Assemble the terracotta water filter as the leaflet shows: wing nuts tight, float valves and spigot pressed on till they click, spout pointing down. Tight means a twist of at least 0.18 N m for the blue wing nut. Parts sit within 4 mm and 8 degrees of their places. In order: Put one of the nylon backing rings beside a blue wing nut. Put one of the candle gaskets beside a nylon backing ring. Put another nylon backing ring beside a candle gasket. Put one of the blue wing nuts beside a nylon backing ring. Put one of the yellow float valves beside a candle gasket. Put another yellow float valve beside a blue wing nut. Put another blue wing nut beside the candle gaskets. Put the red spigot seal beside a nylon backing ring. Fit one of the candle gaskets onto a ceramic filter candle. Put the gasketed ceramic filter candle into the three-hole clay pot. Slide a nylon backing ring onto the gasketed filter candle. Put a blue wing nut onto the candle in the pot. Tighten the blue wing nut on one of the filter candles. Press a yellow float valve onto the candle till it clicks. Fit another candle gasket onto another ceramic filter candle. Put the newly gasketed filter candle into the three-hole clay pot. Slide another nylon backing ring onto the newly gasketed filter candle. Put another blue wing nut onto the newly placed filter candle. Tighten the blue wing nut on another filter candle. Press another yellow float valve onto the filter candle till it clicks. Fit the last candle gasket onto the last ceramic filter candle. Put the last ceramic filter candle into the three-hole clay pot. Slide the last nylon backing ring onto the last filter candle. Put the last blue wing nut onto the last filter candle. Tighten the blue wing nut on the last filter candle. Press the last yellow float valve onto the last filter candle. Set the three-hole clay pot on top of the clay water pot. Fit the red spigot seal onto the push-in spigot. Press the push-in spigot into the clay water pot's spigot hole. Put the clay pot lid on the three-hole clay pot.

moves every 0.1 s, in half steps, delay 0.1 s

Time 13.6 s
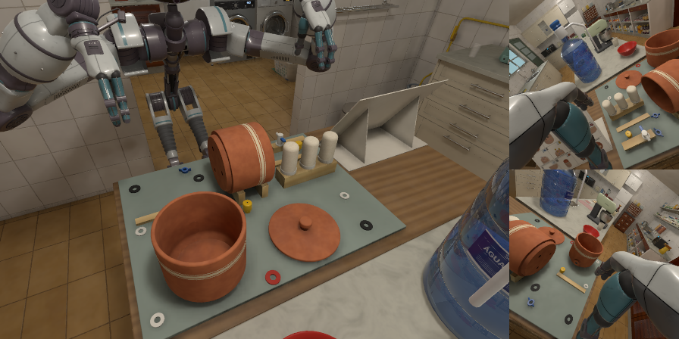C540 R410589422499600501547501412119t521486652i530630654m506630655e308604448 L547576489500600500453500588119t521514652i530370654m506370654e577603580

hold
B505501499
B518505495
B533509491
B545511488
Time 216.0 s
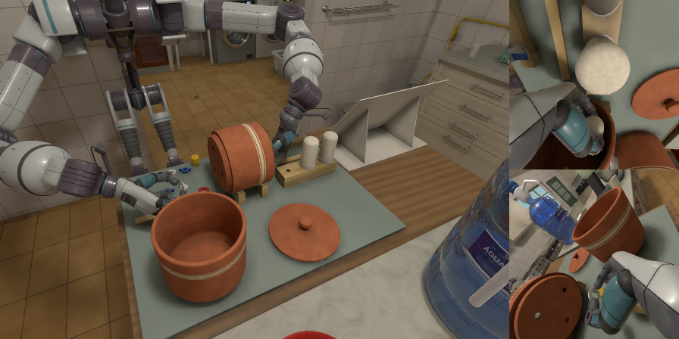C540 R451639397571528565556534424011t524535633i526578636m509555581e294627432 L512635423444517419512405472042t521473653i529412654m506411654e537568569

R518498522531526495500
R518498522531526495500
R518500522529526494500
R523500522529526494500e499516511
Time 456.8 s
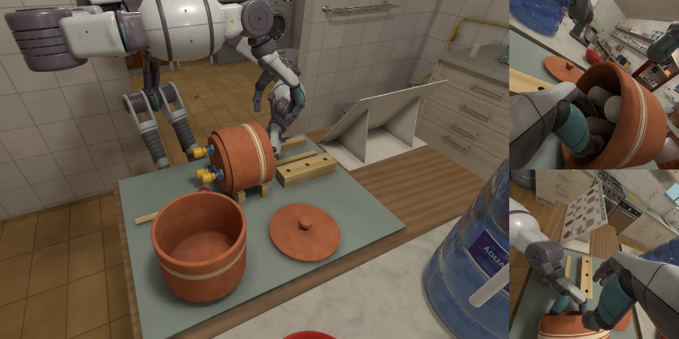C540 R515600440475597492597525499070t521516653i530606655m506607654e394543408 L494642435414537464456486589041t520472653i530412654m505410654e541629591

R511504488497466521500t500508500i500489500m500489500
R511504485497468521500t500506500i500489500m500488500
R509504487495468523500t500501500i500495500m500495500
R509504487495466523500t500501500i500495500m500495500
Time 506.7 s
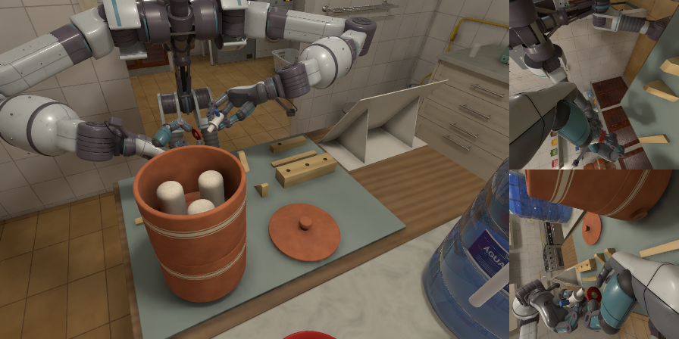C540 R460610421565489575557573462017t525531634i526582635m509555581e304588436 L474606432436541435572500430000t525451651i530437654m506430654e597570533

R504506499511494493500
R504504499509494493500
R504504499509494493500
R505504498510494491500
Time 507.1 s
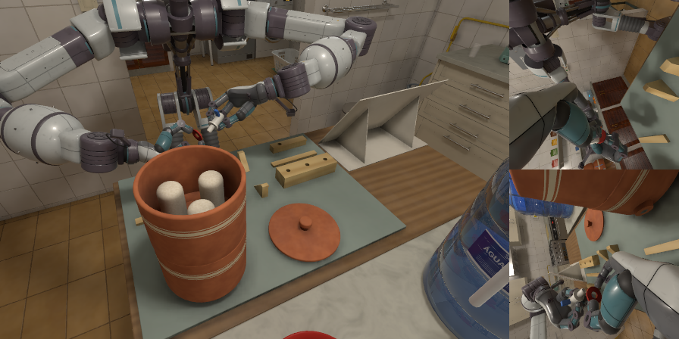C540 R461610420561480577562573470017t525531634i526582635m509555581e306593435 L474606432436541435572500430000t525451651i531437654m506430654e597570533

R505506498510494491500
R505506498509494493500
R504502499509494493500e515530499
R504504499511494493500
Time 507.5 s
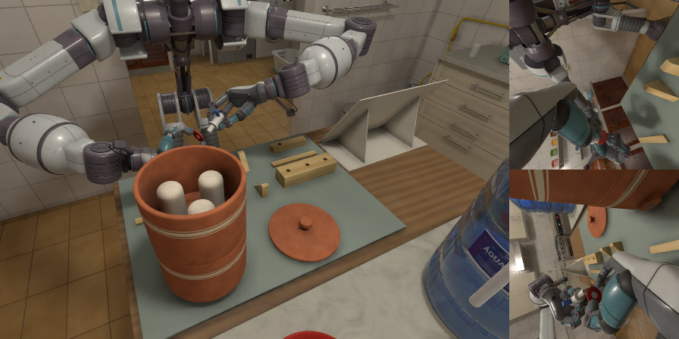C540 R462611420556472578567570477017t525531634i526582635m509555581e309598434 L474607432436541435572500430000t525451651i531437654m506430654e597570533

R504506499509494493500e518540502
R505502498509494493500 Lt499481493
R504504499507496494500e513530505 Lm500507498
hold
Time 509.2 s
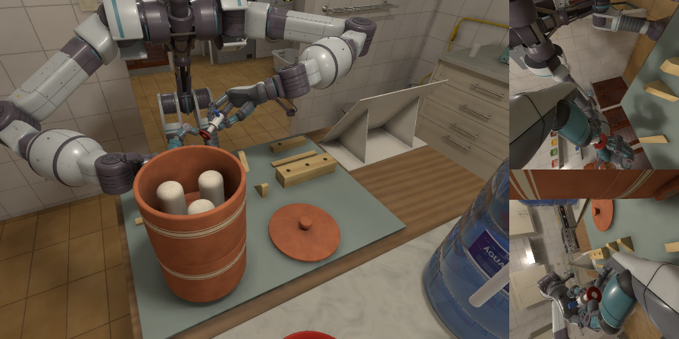C540 R466610420549461578573567488017t525531634i526582635m509555581e318614436 L474607432436541435572500430000t525452652i531437654m506430654e597571533

R508496503
R505498504
R504496506
R504498506
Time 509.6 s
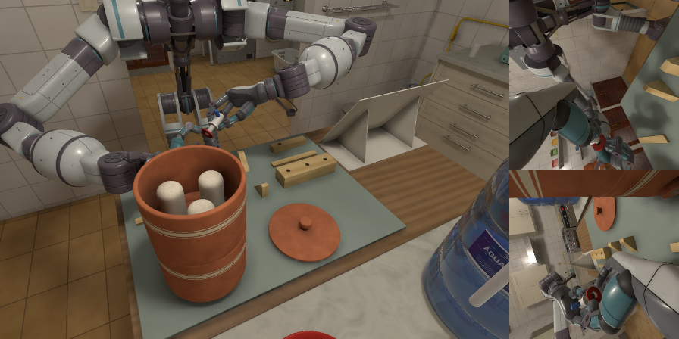C540 R468608420549461578573567488017t525531634i526582635m509555581e319615435 L474607432436541435572500430000t525452652i531437654m506430654e597571533

R504498506
R502498505
R504496508
R504496508
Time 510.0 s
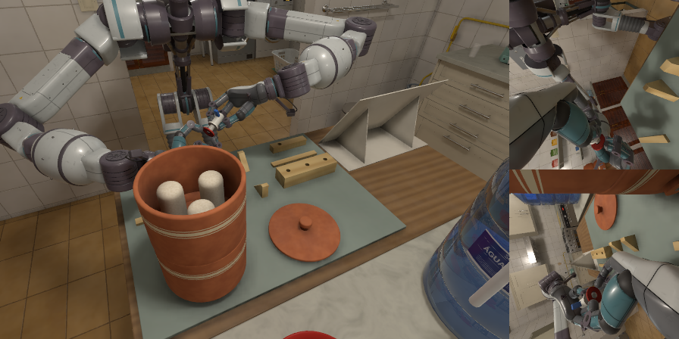C540 R469608422549460578573567488017t525531634i526582635m509555581e319615435 L474606432436541435572500430000t525452652i531437654m506430654e597571533

R505496508
R504496506
R506496507
R505496508
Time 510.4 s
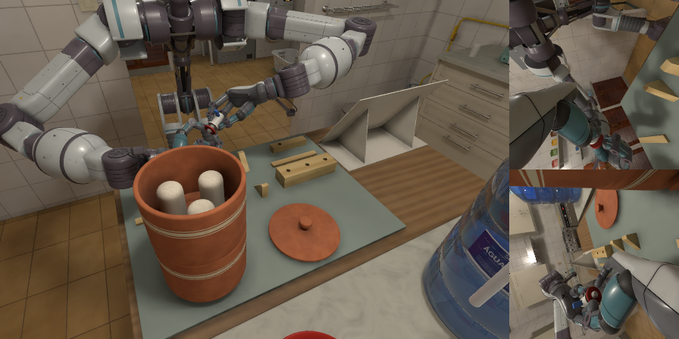C540 R470607423549460578573567488017t525531634i526582635m509555581e319615435 L474606432436541435572500430000t525452652i531437654m506430654e597571533

R505496508
R504496508
R504496506
hold
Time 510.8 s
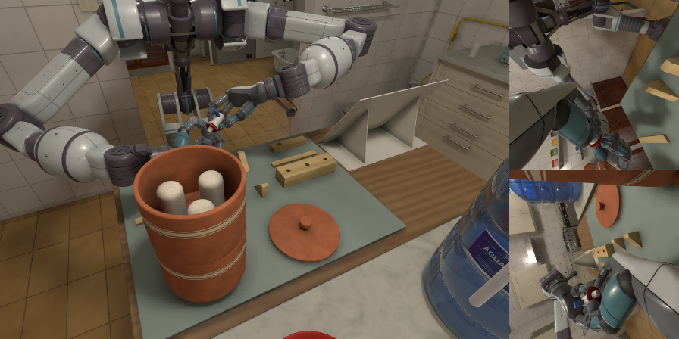C540 R471606425549460578573567488017t525531634i526582635m509555581e320615435 L474606432436541435572500430000t525452652i531437654m506430654e597571533

hold
Ri500496499
Rt500501499i500498499
Rt500499500i501500500
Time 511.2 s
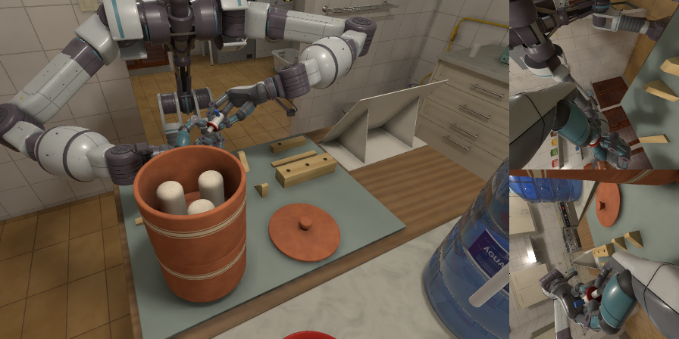C540 R471606425549460578573567488017t525531634i526582636m509555581e320615435 L474606432436541435572500430000t525452652i531437654m506430654e597571533

Ri500501500
hold
Rt500498500i499502500
Rt500497500i499504500m500499505
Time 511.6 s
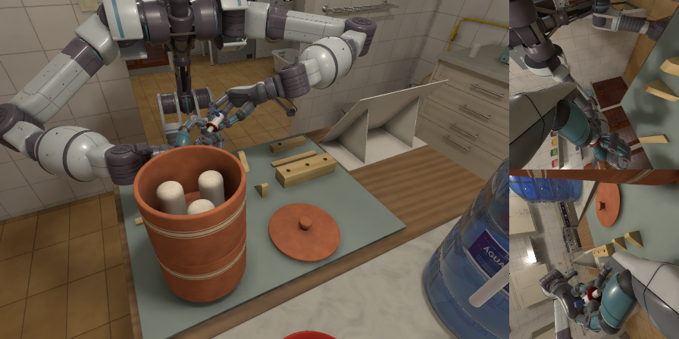C540 R471606425549460578573567488018t524530634i526583636m509555581e320615435 L474607432436541435572500430000t525452652i531437654m506430654e597571533

Rt500499500m499500507
Rm499500508
R498502499t500501499m499500507
R497502497
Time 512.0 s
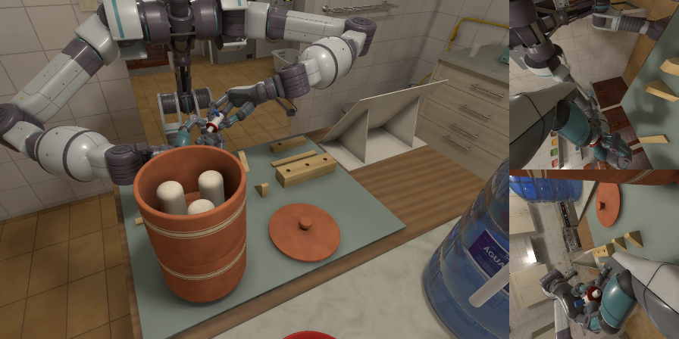C540 R471606425549461578573567488022t524529634i525587636m508555588e320615435 L474607432436541435572500430000t525452652i531437654m506430654e597571533

R496502494m500500503
R496502494
R497504497m500500501
R499502497
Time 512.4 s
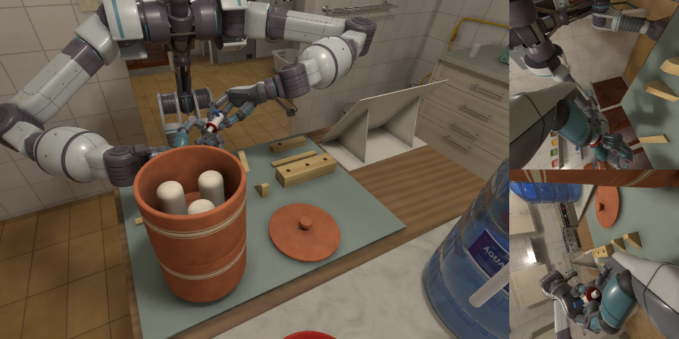C540 R470606424549461578573567488021t524529633i525587636m508555592e319615435 L474606432436541435572500430000t525452652i531437654m506430654e597571533

hold
Ri500499499
Rt500504500i501496499
Rt500505500i501495500
hold
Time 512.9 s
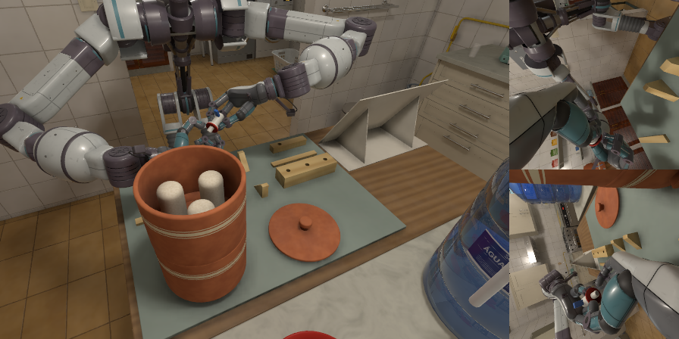C540 R470607424549461578573567488020t524530633i525586635m508554593e319615435 L474606432436541435572500430000t525452652i531437654m506430654e597571533

Ri500496500
Ri500495500
Rt499501500i500495500
Rt500502500i501495500
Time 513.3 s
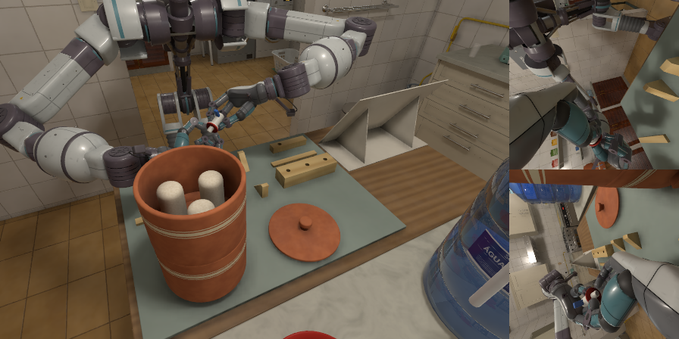C540 R470607424549461578573567488013t524534633i526580635m508554593e319615435 L474606432436541435572500430000t525452652i531437654m506430654e597571533

Rt500504500i501495500
Ri501495500
Rt500504500i500495500
Rt500503500i500495500
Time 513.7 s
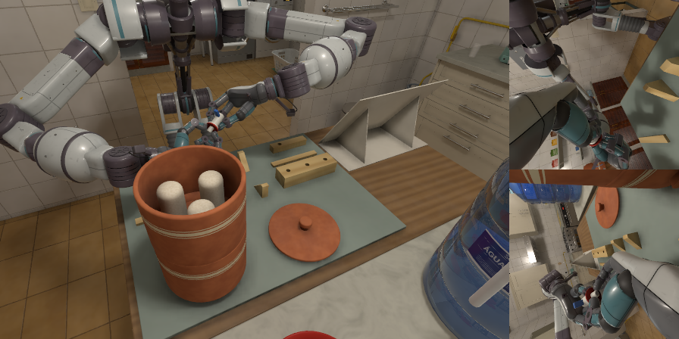C540 R470607424549461578573567488006t524538633i527574635m508554593e319615435 L474606432436541435572500430000t525452652i531437654m506430654e597571533

Rt500504500i500499500
Rt500504500i500501500
Rt500501499i501497498
Rt500504498i501493497m500500497
Rt501507496i502489495m500499496
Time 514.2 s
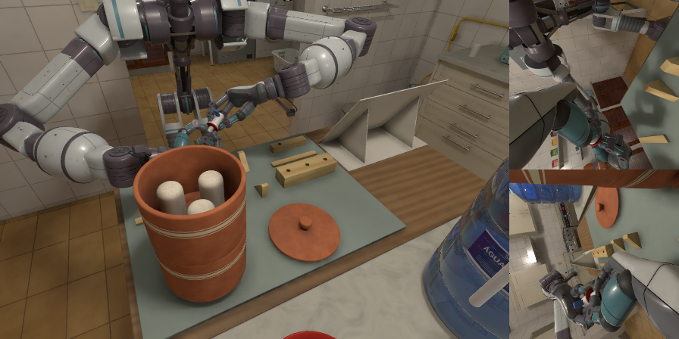C540 R470607424549460578573567488002t524541633i527572636m508554593e319615435 L474606432436541435572500430000t525451652i531437654m506430654e597571533

Rt501509496i502489495
Rt501510496i502489495m500500496
Rt501506498i501492497m501500496
Rt500504499i500495498m501500496
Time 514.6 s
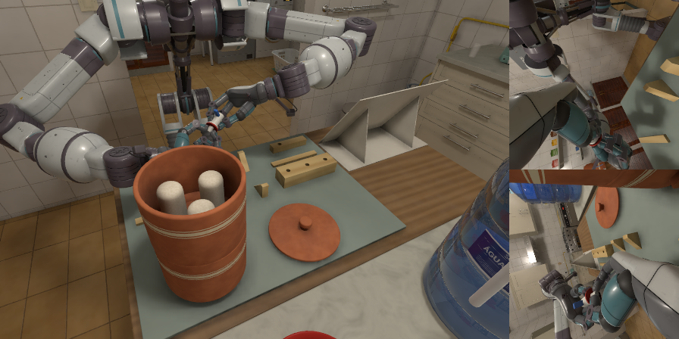C540 R470607424549461578573567488000t524542633i528570635m508554588e320615435 L474606432436541435572500430000t525451652i531437654m506430654e597571533

Rm500500496
Ri501495497m500500496
Rm500500496 Li498513495m500506498
Lt499490497i499506498m500503499
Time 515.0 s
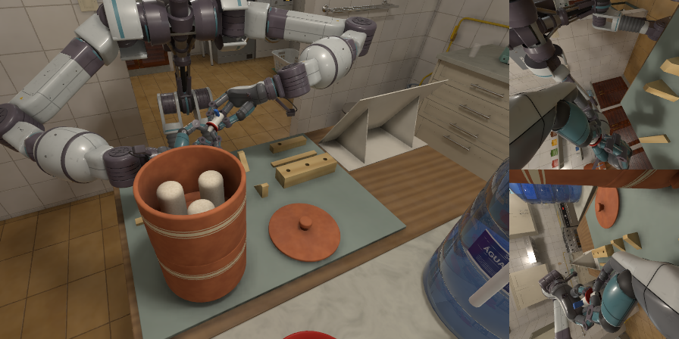C540 R470607424549461578573567488000t524541633i527570636m509554583e320615435 L474606432436540435572500430000t525451652i531437654m506430654e597571533

Rm500501497 Lt500501500i501500500m501500500
Li501500500m500499500
Lt500501500
Li500499500m500499500
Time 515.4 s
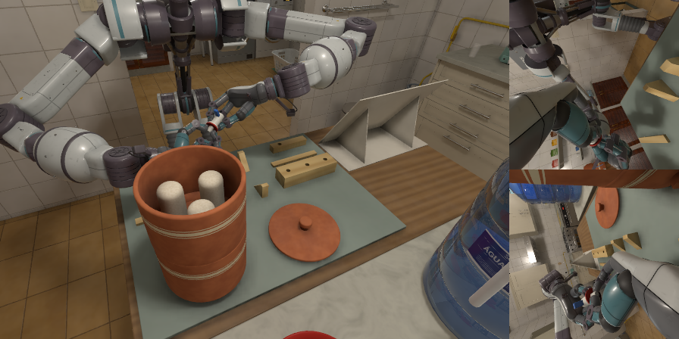C540 R470607424549461578573567488001t524541633i527570636m509555579e320615435 L474606432436541435572500430001t525453652i531435655m506428655e597571533

Lt500502500i500499499m500498500
Lt500506500i501492500m500495499
Lt498513501i500488500m500492500
Lt497520501i500483500m500490500
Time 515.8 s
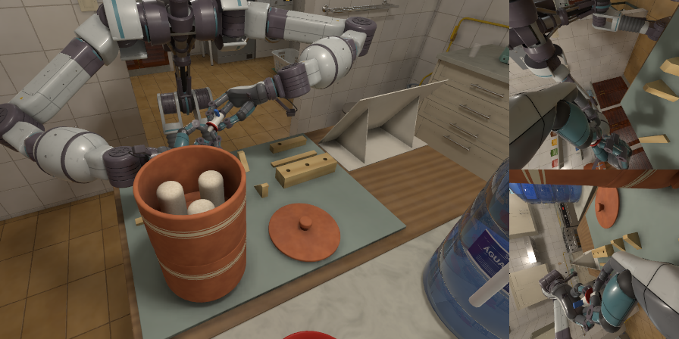C540 R470607424549461578573567488001t524541633i527570636m509555579e319615435 L474606432436541435572500430007t525455652i531431654m506425654e597571533

Lt496524501i499484500m500489500
Lt498513501i499487501m500491500
Lt499503501i499493501m500494500
Lt500496500i500497500
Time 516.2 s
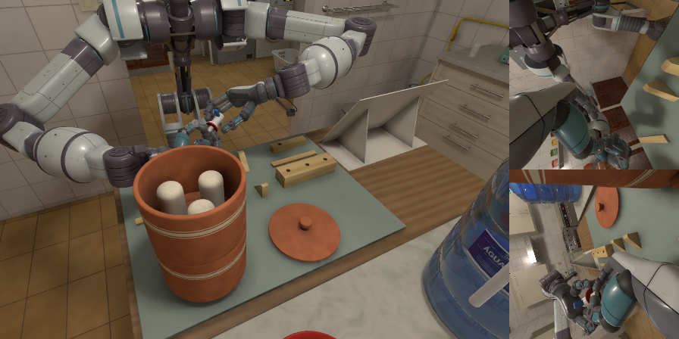C540 R470607424549461578573567488001t524541633i527570636m509555579e319615435 L474606432436541435572500430045t521478653i530413655m506413655e597571533

hold
hold
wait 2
R497500501495504502500
R495498502491506507500
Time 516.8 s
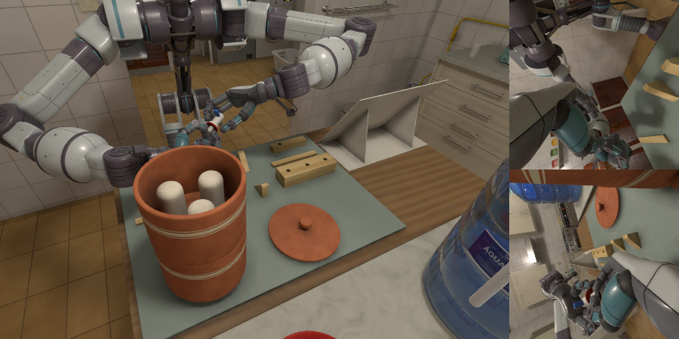C540 R470607424549461578573567488001t524541633i527570636m509555579e319615435 L474606432436541435572500430042t522473653i530411655m506411655e597571533

R493498502488508510500
R496498501486508510500
R495498502486508508500
R495498502486508508500
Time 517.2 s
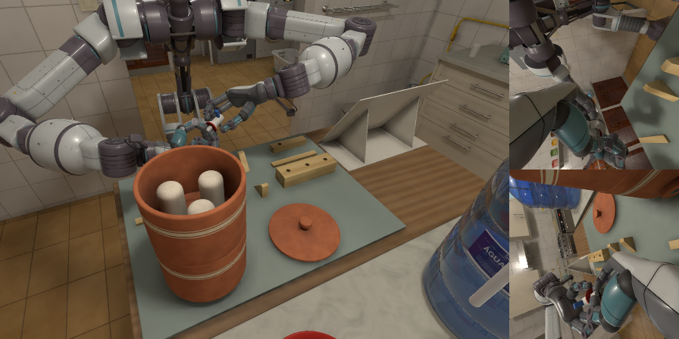C540 R470607424555471578568570478001t524541633i527570636m509555579e316610435 L474606432436541435572500430042t522473653i530411655m506411655e597571533

R495500502488508510500
R495498502488508510500
R495496502486508510500
R495498502486508510500e481464499
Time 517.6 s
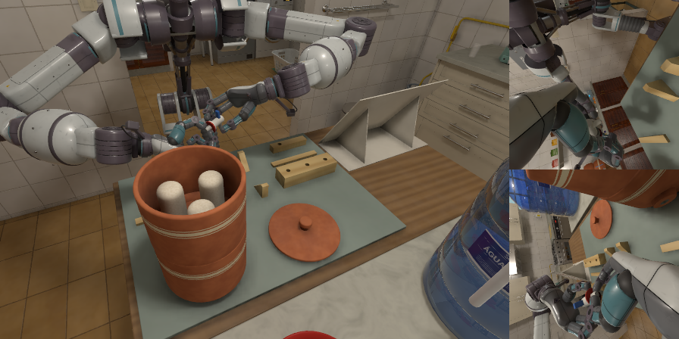C540 R469607425561482577562571468001t524541633i527570636m509555579e312605435 L474606432436541435572500430042t522473653i530411655m506411655e597571533

R495498502486508508500
R495498502488508509500
R495500502488508510500
R497498501488508509500
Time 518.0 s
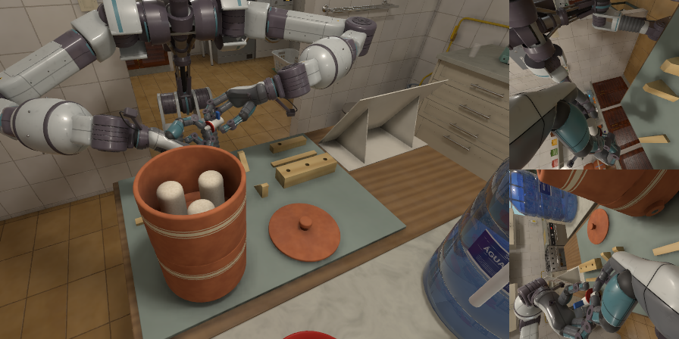C540 R468607425566492574555572458001t524541633i527570636m509555579e308598435 L474607432436541435572500430042t522473653i530411655m506411655e597571533

R497498501492504505500
hold
hold
hold
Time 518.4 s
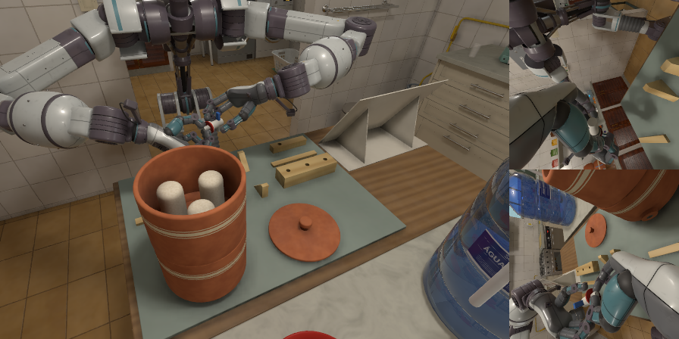C540 R467607425568498573552571453001t524541633i527570636m509555579e307595435 L474606432436541435572500430042t522473653i530411655m506411655e597571533

Lt500497500i500503500m500504500
Lt500495500i500505500m500505500
Rt502505498i501495498m500501500 Lm500505500
Lt500496500i500505500m500505500
Lt500497500i500505500m500505500
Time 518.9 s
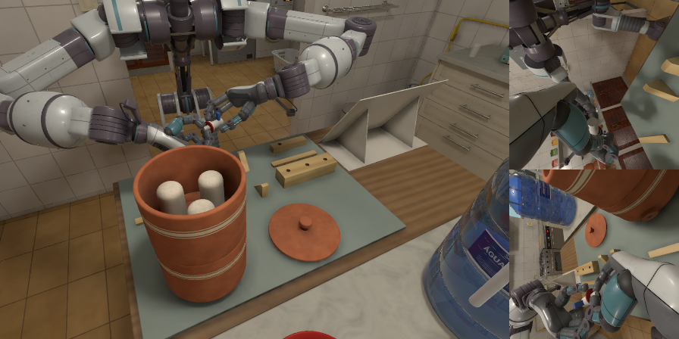C540 R468607425568498573552571453001t524541633i527570636m509555579e307595435 L474606432436541435572500430034t522469653i530415655m506415655e597570533

Lt500497500i500505500m500505500
Lt500496500i500505500m500505500
Li500505500m500505500
Lt500496500i500505500m500505500
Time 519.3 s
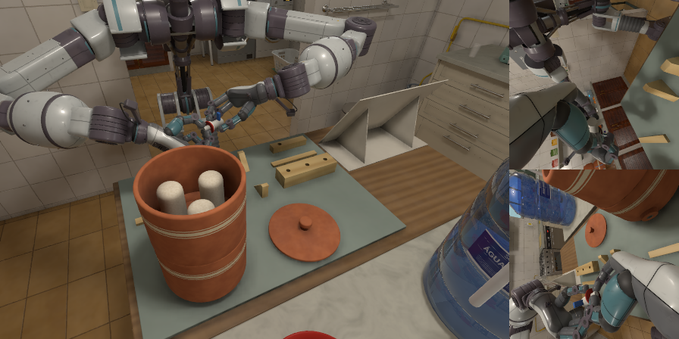C540 R468607425568498573552571453002t525541633i527570636m509556579e307595435 L474606432436541435572500430025t522466653i530421655m506421655e597570533

Lt499496500i500505500m500506500
Lt499496500i500505500m500500499
Lt500499500i500505500m500499499
Rt500506497i501494497 Lt500495499i500504499m500504499
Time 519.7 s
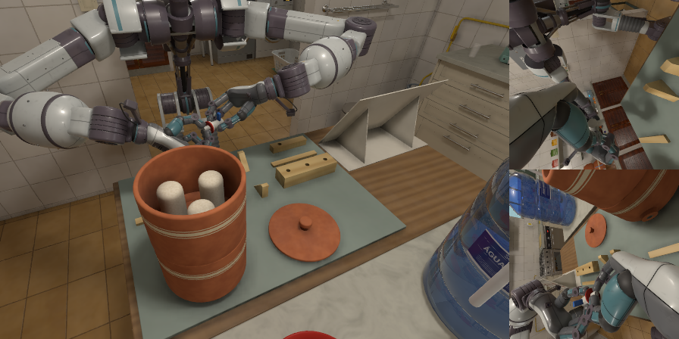C540 R467607425568498573552571453002t525541633i527570636m509556579e307595435 L474606432436541435572500430016t521462653i530426655m506425655e597570533

Lt501493498i500504498m500505499
Rt500505498i501495498 Lt501491498i499505498m500506499
Lt501491498i499505498
Rt500504498 Lt501490498i499506498m500506498
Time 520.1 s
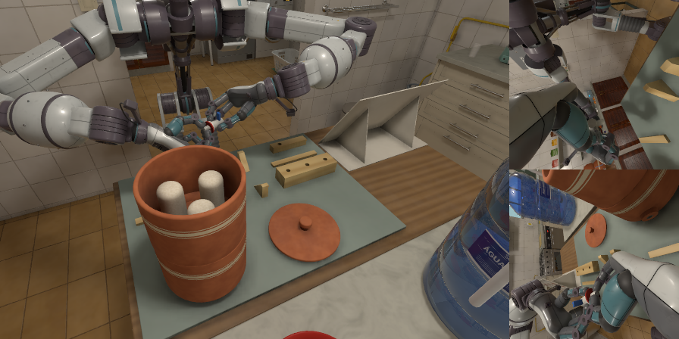C540 R468607425568498573552571453001t525541633i527570636m509556579e307595435 L474606432436540435572500430014t521461653i530428655m505426655e597570533

Lt501490497i500507498
Lt501489497m501506498
Rt500502499i500497499 Lt501488497i500508498m501507498
Rt500500501i500499500 Li500509497
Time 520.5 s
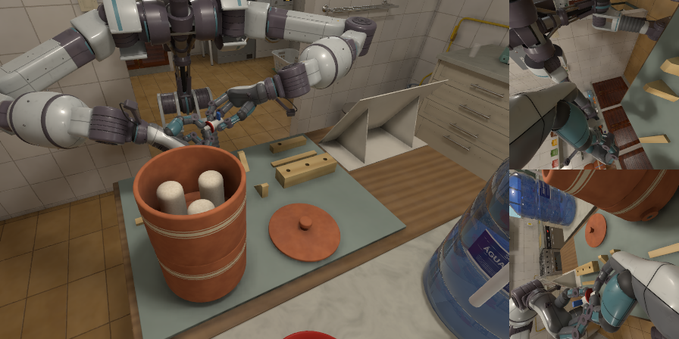C540 R468607425568498573552572453001t525541633i527570636m509556579e307595435 L474606432436540435572500430013t521460653i530428655m505426655e597571533

Rt500499500i500501500 Lt501487496m500508497
Rt500499500 Lt502485496
Rt500499500i500501500 Lt502484495i499509496
Rt500498500i500501500 Li499510496
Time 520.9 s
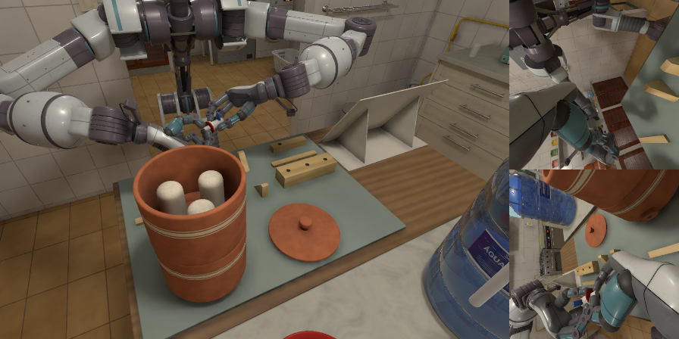C540 R467607425568498573552571453003t525541633i527572636m509556579e307595435 L474606432436540435572500430013t521460653i530429655m505426655e597571533

Rt500495500i499505499m500500501 Lt502483495m501508497
Rt500492501i499511498m500499506 Lt502482494i500511496m501509496
Ri498513498m500498509 Lt502481494i500512496
Rt499496500i499507500m500498509
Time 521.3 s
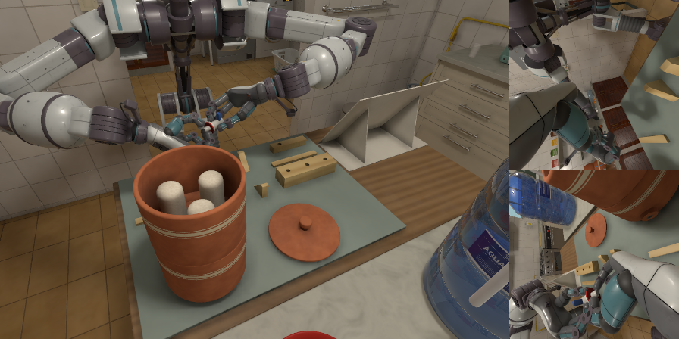C540 R468607425568498573552571453010t525536633i526577635m509555580e307595435 L474607432436541435572500430012t522460653i530428654m505427655e597571533

Rt499500499i499501500m500500507 Lt502480493i499513495m501509496
Rm500501505
Ri500498500 Lt502478493i499514495m501510496
hold
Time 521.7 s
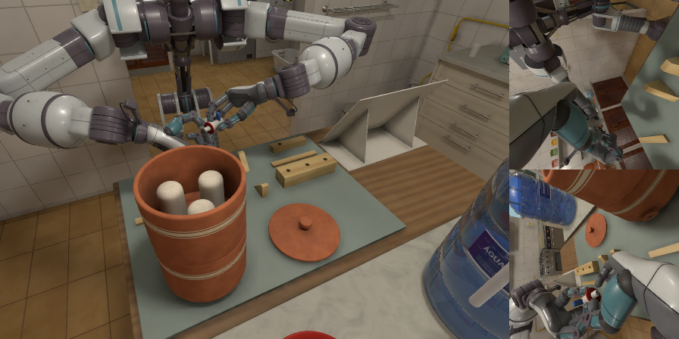C540 R468607425568498573552571453016t524533633i526584635m509554591e307595435 L474607432436541435572500430012t522460653i530429654m506427655e597570533

Rm500500501
hold
hold
R485502484
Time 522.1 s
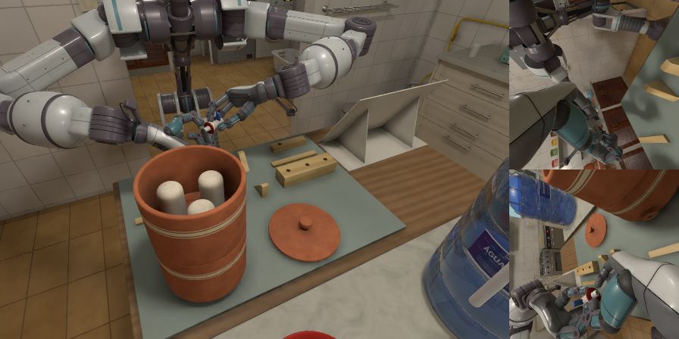C540 R468607425568498573552571453015t524534633i526583635m509555592e307595435 L474606432436541435572500430012t522460653i530429654m506427655e597570533

R471500468498500499500
R467488456487496502500
R475472457475488504500
R483460460466484507500e512468479
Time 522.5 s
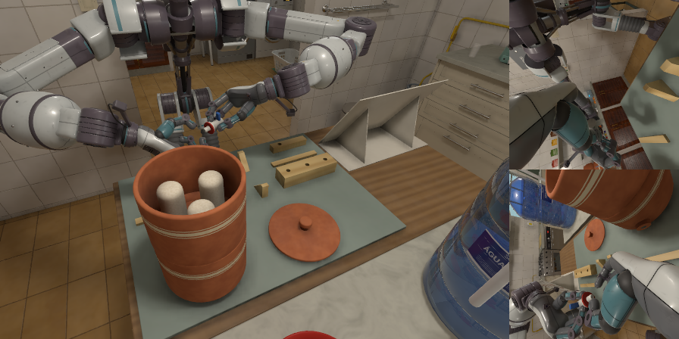C540 R462606419567503574553569450015t524534633i526583635m509555593e305594437 L474606432436541435572500430012t522460653i530429654m506427655e597571533

R488458464464482506500e515466476
R490456464464482506500
R491458467463482508500
R491456467463484508500
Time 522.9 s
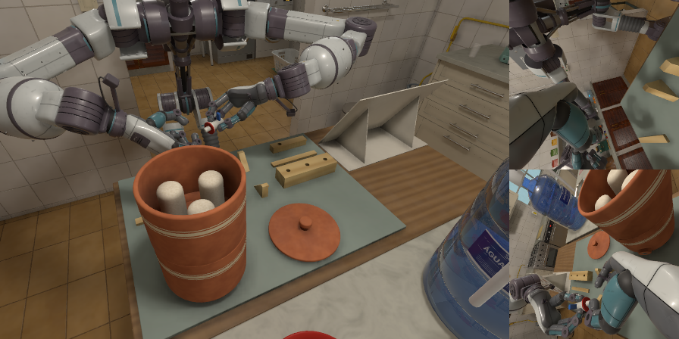C540 R459599411557525579557557441015t524534633i526583635m509555593e308588432 L475607432436541435572500430012t522460653i530429654m506427655e597571533

R489456466464484506500
R490458464464482506500 Li499513495m501511495
R491460465463482508500 L498502499500498500500
R491462465463482508500 L494510494498492499500
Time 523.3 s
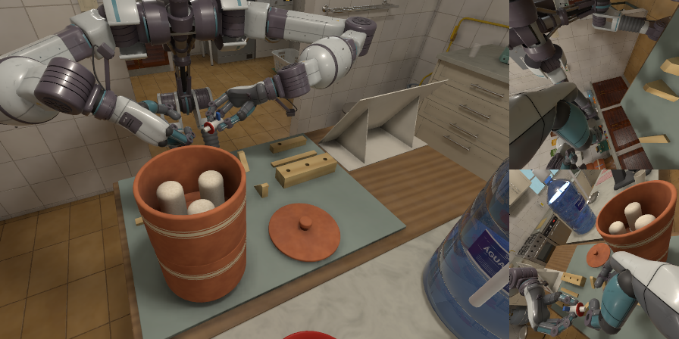C540 R457591404545547575562544435015t524534633i526583635m509555593e312583428 L474606432436541435572500430012t522460653i530429654m506427655e597571533

R490462462463482508500 L487520484498484499500
R491464461463482508500 L478532477499474497500t502476492i499514494m500511494
R492464459463482508500e524470481 L472540471499468497500t503473490i499516493m500512493
R492468457465482508500e524468481 L467542467497464497500t503470488i499518492m500513493
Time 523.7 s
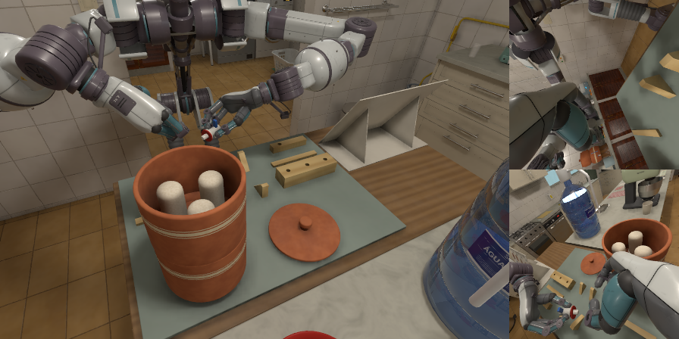C540 R454584396534568565569530434015t524534633i526583635m509555593e317577423 L472611428446541426580499441011t522460653i530429654m506427655e597571532

R495472456465482509500e524470481 L467542467497462497500t503469488i499519492m501514494
R496480458470484506500 L472538473497466497500
R496484464475488506500 L476528478496474499500
R495488468478490507500 L478524479498478499500
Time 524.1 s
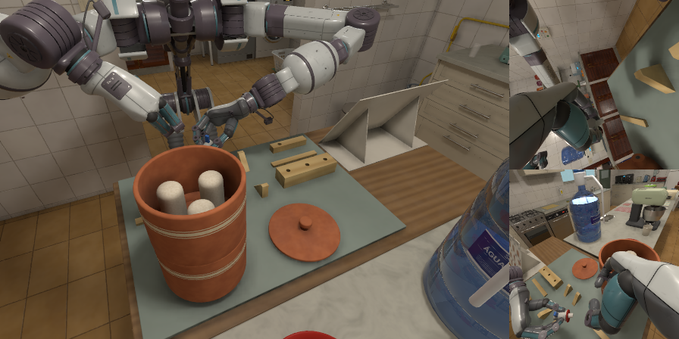C540 R453580386523583552575518437015t524534633i526583635m509555593e322572419 L466620420466540415592496462011t522460653i531430654m506427655e594562522

R497486463474488507500 L475530476499474497500e440378397
R496484452469484508500 L473538469499466496500e421384378
R495484445465482508500 L473546463498462495500e417426378
R493488442464480510500 L471550462498460495500e425486390
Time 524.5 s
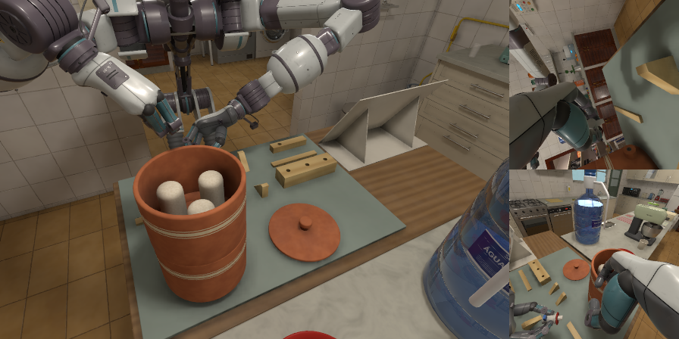C540 R451577377514592537581511442015t524534633i526583635m509555593e326568417 L461626415484539409598495481011t522460653i531430654m506427655e584541503

R498486442464480510500 L469546463498460495500e436530402
R500486442464482510500 L468546465498460495500e441562410
R498498446467484509500 L467552467498462495500e438574413
R495492449468484507500 L465544462497462497500e423560412
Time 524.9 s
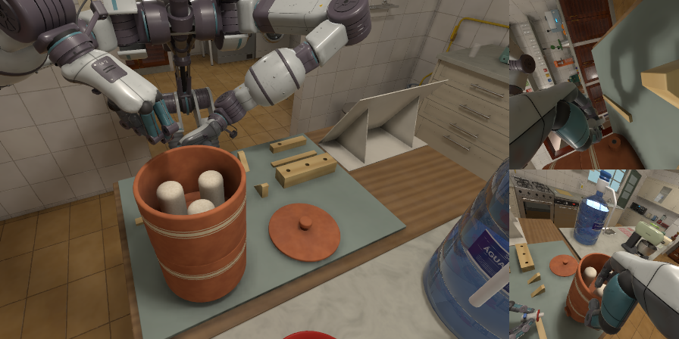C540 R450576364504599514587504452015t524534633i526583635m509555593e331565415 L457636407510537408599493508011t522460653i531430654m506427655e571545483

R496510464476488506500 L463544461497462497500
R497530480486494503500 L462546463497462497500
R499528491 L474538461497468497500
L485528458497476497500e443540458
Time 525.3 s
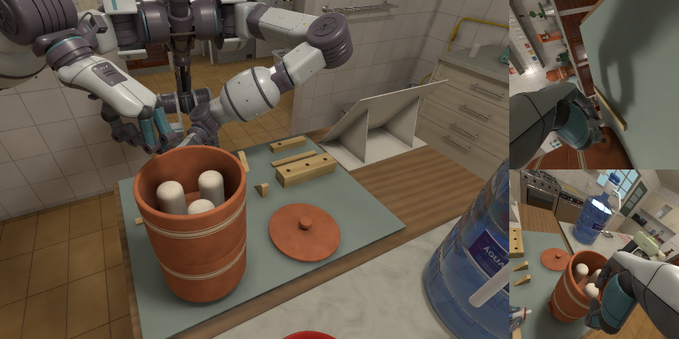C540 R449578357500600500591500458015t524534633i526583635m509555593e332565414 L451645399534535413594491533011t522460653i531430654m506427655e555557466

L501514458498486499500e468516478
L509506463t504470488i498518492m501514492e488506493
R501502503 L511502476500498500500t503473490i498515494m501513493e502500501
Lt503479493i498512495m501511494e502496501
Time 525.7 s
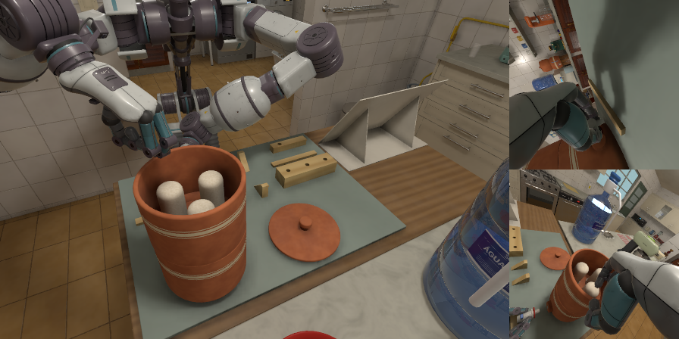C540 R450579357500600500591500458015t524534633i526583635m509555593e332566414 L451648391542534416590490542011t522460653i531430654m506427654e548562461

hold
hold
Lt502478493
R500502500 L501500496
